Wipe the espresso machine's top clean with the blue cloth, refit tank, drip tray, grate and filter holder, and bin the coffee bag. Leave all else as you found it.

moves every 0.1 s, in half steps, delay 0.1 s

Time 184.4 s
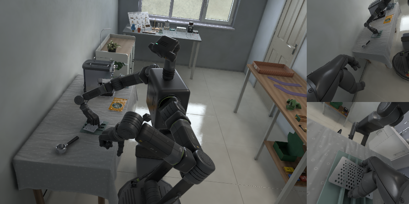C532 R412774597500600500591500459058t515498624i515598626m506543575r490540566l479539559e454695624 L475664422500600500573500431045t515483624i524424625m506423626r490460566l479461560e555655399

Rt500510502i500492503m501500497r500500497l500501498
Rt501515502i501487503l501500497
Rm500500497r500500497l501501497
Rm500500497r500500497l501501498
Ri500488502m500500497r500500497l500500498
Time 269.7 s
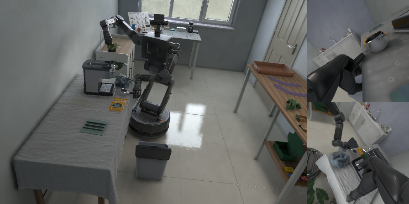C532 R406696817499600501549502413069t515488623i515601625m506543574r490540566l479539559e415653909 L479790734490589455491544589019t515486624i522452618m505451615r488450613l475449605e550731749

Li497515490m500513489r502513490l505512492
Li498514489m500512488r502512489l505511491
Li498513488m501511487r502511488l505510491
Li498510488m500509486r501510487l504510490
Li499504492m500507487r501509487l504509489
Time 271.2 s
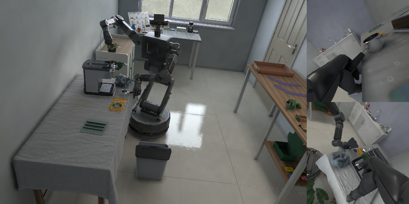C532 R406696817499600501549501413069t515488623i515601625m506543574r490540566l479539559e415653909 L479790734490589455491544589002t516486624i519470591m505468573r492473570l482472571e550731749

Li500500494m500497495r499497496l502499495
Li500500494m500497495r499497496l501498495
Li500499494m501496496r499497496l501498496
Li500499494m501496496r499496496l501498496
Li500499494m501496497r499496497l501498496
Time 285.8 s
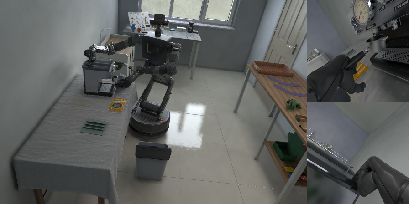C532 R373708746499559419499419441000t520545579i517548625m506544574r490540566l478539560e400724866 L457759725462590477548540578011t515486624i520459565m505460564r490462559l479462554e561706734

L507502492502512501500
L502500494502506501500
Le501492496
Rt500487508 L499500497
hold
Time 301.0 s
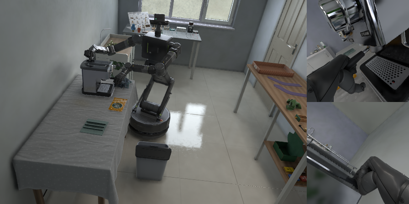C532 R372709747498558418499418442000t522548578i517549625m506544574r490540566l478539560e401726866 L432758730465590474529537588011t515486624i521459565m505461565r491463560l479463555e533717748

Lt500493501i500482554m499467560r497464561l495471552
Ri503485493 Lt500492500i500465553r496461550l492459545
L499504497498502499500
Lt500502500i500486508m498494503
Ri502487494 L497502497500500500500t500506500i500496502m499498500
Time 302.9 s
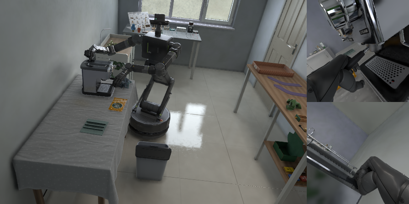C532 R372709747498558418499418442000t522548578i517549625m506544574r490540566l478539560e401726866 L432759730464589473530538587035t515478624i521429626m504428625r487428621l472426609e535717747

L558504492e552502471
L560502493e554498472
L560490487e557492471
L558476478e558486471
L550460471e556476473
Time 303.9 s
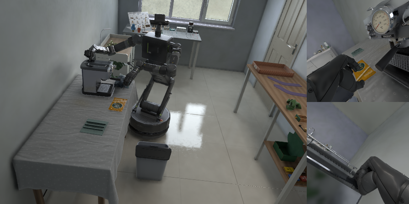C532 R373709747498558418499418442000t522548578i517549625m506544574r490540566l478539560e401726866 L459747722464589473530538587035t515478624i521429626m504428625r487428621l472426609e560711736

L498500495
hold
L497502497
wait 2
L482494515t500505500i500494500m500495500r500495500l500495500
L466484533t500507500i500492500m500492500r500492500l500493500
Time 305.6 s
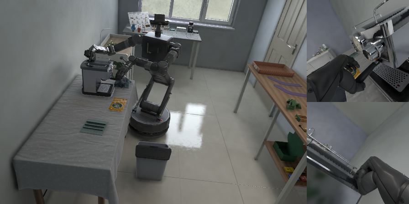C532 R372709747498558418499418442000t522548578i517549625m506544574r490540566l478539560e401726866 L439740732465590473530538588050t515486624i521421626m504421625r487420621l472419609e539709742

L497502484
Rt499487510 L498502482
L498502480
L498502480t499496500
Rt500489509 Lt498494500
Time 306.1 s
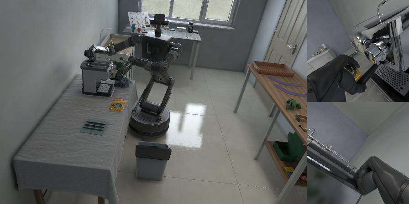C532 R372709747498558418499418442000t520548578i517549625m506544574r490540566l478539560e401726865 L439740729465590473530538588055t516491625i521421626m504421625r487420621l472419609e539708741

Rt502489509 L498500489t498492500
Rt502488509 L499500491
Lt499492499
hold
hold
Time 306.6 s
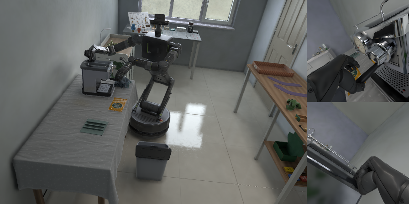C532 R372709747499558418499418442000t522548578i517550625m506544574r490540566l478539560e401726866 L439740728465590473530538588049t514484624i521421626m504421625r487420621l472419609e540708741

Lt501497500
Rt499489509
L499502497
L509502503t501498500
L525502507
L543498504t501502500
L555496494t500503500e550496479
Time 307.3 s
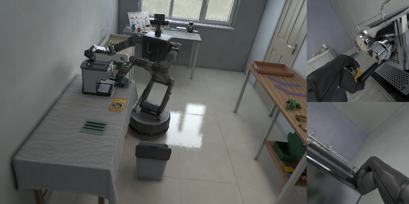C532 R372709747499558418499418442000t522548578i517550625m506544574r490540566l478539560e401726866 L443740730464589473530538587046t515482624i521421626m504421625r487420621l472419609e544709740

L560496478t500503500e559490476
Rt498489509 L561494464
L546494463
L532498469
L515502480
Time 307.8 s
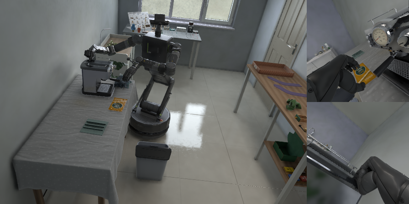C532 R373709747498558418499418442000t522548578i517550625m506544574r490540566l478539560e401726866 L458738724464589473530538587049t515485624i521421626m504421625r487420621l472419609e559707735

L506502487
hold
hold
hold
R501502490
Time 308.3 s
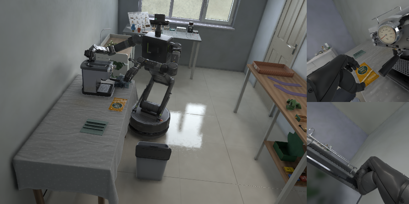C532 R373709747498558418499418442000t522548578i517550625m506544574r490540566l478539560e401726866 L460738722464589473530538588049t515485624i521421626m504421625r487420621l472419609e560707735

R506496483
R508480484t498490507i502488495
R510464495500500500500t498491505i501494497
R508454526504506499500t498494503i500502501
R508460558509514499500t500501497i499506503e480420582
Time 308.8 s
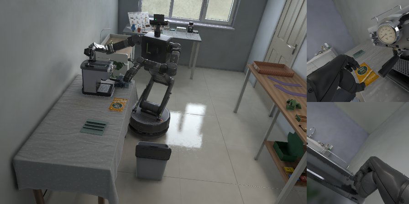C532 R373702747498561421498421439000t520539588i519538620m506544574r490540566l478539560e397718868 L459738722465590473530538588049t515485624i521421626m504421625r487420621l472419609e560707735

R508478570511516498500t501504494i498508504
R507494566514514496500i498507503
R505502561514514496500t501503496
R510502552513510498500e508324564
R514500547511508498500t500501498e521312539
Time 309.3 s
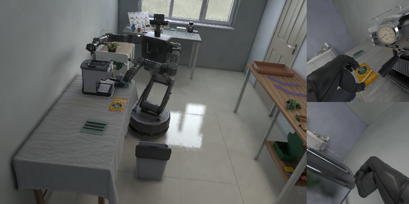C532 R373700764490570429488429431000t521543581i517547624m506544574r490540566l478539560e396685891 L459738722465590473530538588049t515485624i521421626m504421625r487420621l472419609e561707735

R509500548511510498500e531344519
R505498548511510499500
R505500553513508498500
R510502565516506497500
R514502570520506498500
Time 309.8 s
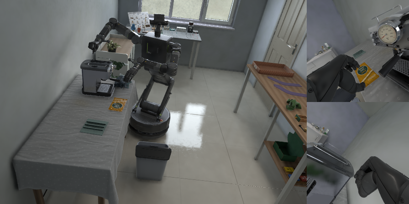C532 R375701779486578439481437424000t521544580i517548624m506544574r490540566l478539560e405659899 L459738722465590473530538588049t515485624i521421626m504421625r487420621l472419609e561707735

R518500563522500499500e527524556
R521500550520492498500
R525500538518488498500
R526500536520486496500
R533498534522478497500
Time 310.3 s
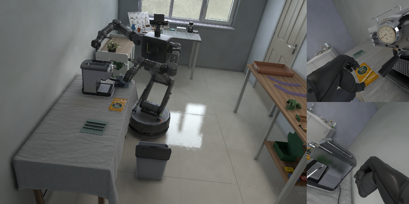C532 R380702793491588453484452414000t521544580i517548624m506544574r490540566l478539560e410666911 L459738722465590473530538588049t515485624i521421626m504421625r487420621l472419609e561707735

R536496531522472497500
R536498529522470499500
R537496528522470499500
R539496528521470501500
R539496528523470501500
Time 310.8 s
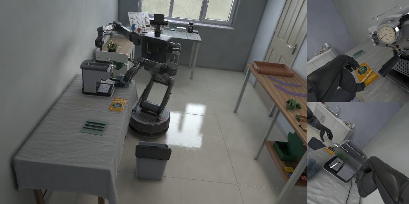C532 R389702802502595470509470405000t521544580i517548624m506544574r490540566l478539560e410670912 L459738722465590473530538588049t515485624i521421626m504421625r487420621l472419609e561707735

R537498528522470503500
R537498528522472503500
R539498528522472503500
R539498528521472505500
R538498526521470505500
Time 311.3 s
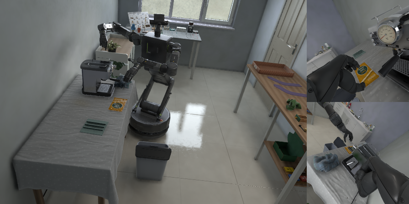C532 R399702811503599490535490407000t521544580i517548624m506544574r490540566l478539560e408671909 L459738722465590473530538588049t515485624i521421626m504421625r487420621l472419609e561707735

R534498524520474505500
R528498518514480503500
R521498513509486503500
hold
R506500502502498501500
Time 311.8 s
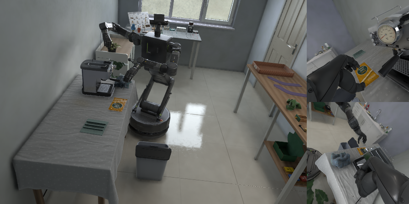C532 R405702816500600502550501413000t521544580i517548624m506544574r490540566l478539560e406672907 L459738722465590473530538588049t515485624i521421626m504421625r487420621l472419609e561707735

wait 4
R504496499
hold
hold
hold
B501502499
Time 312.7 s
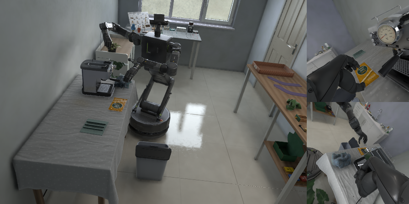C532 R405702816500600502550501413000t521544580i517548624m506544574r490540566l478539560e406672907 L459738722465590473530538588049t515485624i521421626m504421625r487420621l472419609e561707735

B503508493
B507519484
B511530475
B515540467
B519548460
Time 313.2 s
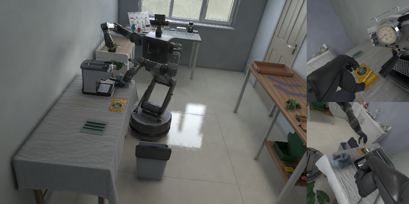C532 R411702816500600501545501411000t521544580i517548624m506544574r490540566l478539560e420672906 L459738719463590475535538586049t515485624i521421626m504421625r487420621l472419609e562707723

B522554455
B523558451
B524560450
B524559451
B523556453
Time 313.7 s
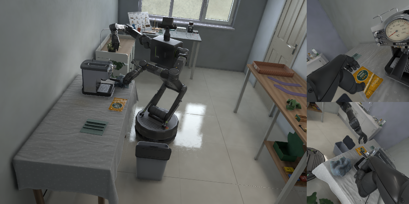C532 R430702811500600502528501404000t521544580i517548624m506544574r490540566l478539560e455672898 L460738707459590482549538578049t515485624i521421626m504421625r487420621l472419609e561707693

B521553455
R500498500 B518546461
B514538468
B511528476
B507517485
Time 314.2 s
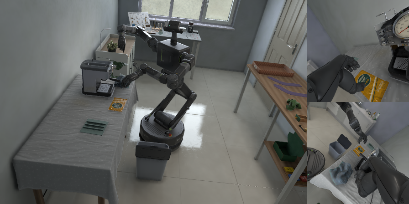C532 R444702805501600502514502401000t521544580i517548624m506544574r490540566l478539560e480672889 L459738697457590489561538570049t515485624i521421626m504421625r487420621l472419609e556707670

B503507494
hold
hold
hold
hold
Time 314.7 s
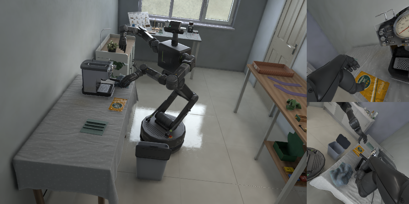C532 R444702805501600501512501401000t521544580i517548624m506544574r490540566l478539560e482672888 L458738697457590489562538569049t515485624i521421626m504421625r487420621l472419609e556707669

hold
hold
hold
hold
hold
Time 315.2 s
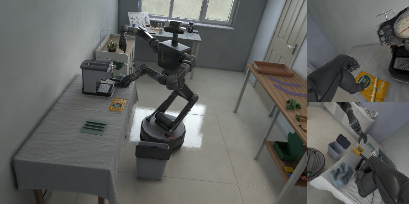C532 R445702805501600502512501401000t521544580i517548624m506544574r490540566l478539560e481672888 L458738697457590489562538569049t515485624i521421626m504421625r487420621l472419609e556707669

hold
L498506493499510496500t500506500i500495500m500495500r500495500l500494500
L492514487497520490500t500511500i500489500m500489500r500489500l500490499
L488518481496528486500t500514500i500486500m500486500r500486500l500488498
L486520480497530484500
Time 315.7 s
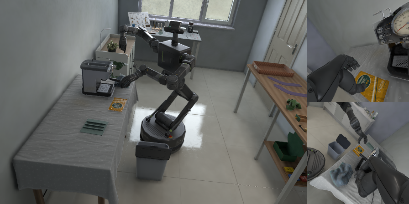C532 R445702805501600501512501401000t521544580i517548624m506544574r490540566l478539560e482672888 L457741695461592492570536562065t515493624i521413626m504413625r487412622l472410609e558706667

L486522478498532482500l500496498
L488522481498534482500
L486520480497534484500e500472494
L486522478497534484500l500497499e495470496
L486520478495532484500
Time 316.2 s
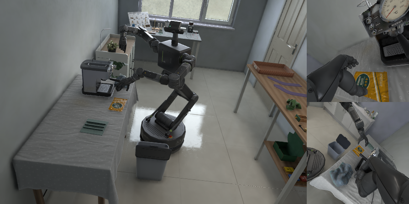C532 R445702805501600501512501401000t521544580i517548624m506544574r490540566l478539560e482672888 L453747690475597499590524536080t515501624i521406626m504406625r487405621l473408608e559699665

L488522481495532484500
L487522483497534484500
L485522482497534484500
L486522480495532484500
L487520483497532484500
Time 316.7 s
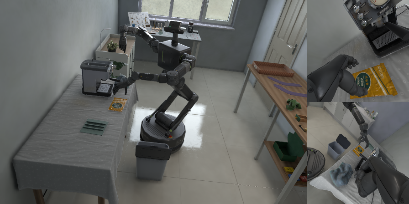C532 R445702805501600502512501401000t521544580i517548624m506544574r490540566l478539560e482672888 L449754685491600501599509506080t515501624i521406626m504406625r487405621l472404607e553696668

L490516486498526489500
L492512491499520491500
L498508495498512495500
L501502498499506497500
L503498497
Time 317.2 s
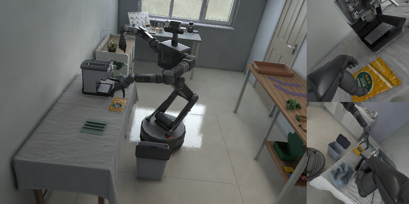C532 R445702804501600502512501401000t521544580i517548624m506544574r490540566l478539560e481672888 L447758682500600500599500488080t515501624i521406626m504406625r487405621l472404607e548698672

hold
hold
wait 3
L504496501
L506494500
L506494500
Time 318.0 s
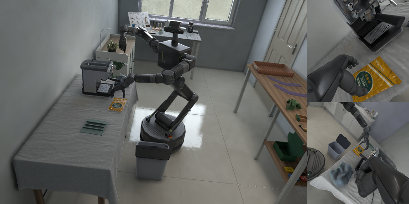C532 R445702804501600502512501401000t521544580i517548624m506544574r490540566l478539560e481672888 L447758682500600501599500488080t515501624i521406626m504406625r487405621l472404607e548698672

hold
hold
L501520498500502500500
L499544497e490520511
L497556497498502499500
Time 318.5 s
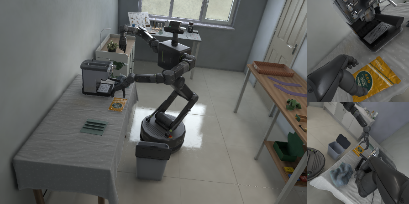C532 R445702805501600501512501401000t521544580i517548624m506544574r490540566l478539560e481672888 L447760682500600500599500487080t515501624i521406626m504406625r487405621l472404607e548700673

L497554497497502501500
L501544498499502502500
L503532499
L503526499
L502522501
